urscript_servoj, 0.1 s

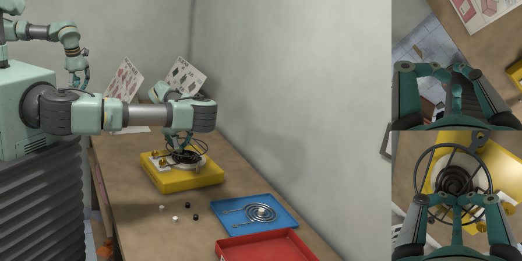R joints 87 49 -95 111 -150 105 64, 535 -286 113, 32 -20 -93, -78 50 -38, 2, tips 0 -9 133, 7 6 133, -7 5 133. L joints 106 44 -96 106 -123 102 -14, 536 216 239, 26 0 -97, 68 -71 18, 10, tips 0 -1 147, 16 -9 108, -17 -9 108. Torso joints 357. Base. Camera -585 -945 756, 81 44 -40, 50 -86 8
servoj([1.5173, 0.8479, -1.6523, 1.9455, -2.6140, 1.8333, 1.1254]) # right
rq_move(252) # right
set_thumb([0.000, -0.009, 0.133]) # right
set_index([0.007, 0.006, 0.133]) # right
set_middle([-0.007, 0.005, 0.133]) # right
servoj([1.8415, 0.7670, -1.6680, 1.8580, -2.1455, 1.7835, -0.2466]) # left
rq_move(238) # left
set_thumb([0.000, -0.001, 0.147]) # left
set_index([0.016, -0.009, 0.108]) # left
set_middle([-0.017, -0.009, 0.108]) # left
set_torso([0.357])
set_base([0.000, 0.000, 0.0000])

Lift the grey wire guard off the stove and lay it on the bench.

servoj([1.5487, 0.8064, -1.6465, 1.9324, -2.5906, 1.8500, 1.0929]) # right
rq_move(254) # right
set_thumb([0.000, -0.005, 0.131]) # right
set_index([0.002, 0.001, 0.129]) # right
set_middle([-0.002, 0.001, 0.129]) # right
set_index([0.016, -0.010, 0.109]) # left
set_base([0.000, 0.000, -0.0002])
